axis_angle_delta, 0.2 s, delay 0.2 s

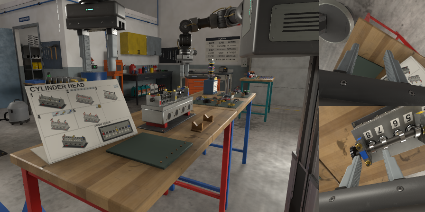R 416 -635 263, 0 0 -100, 42 91 0, 40. L 447 280 335, 0 1 -100, 100 5 0, 48. Base. Camera 196 679 343, 27 -94 -21, -96 -28 0

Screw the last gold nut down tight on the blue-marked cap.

done
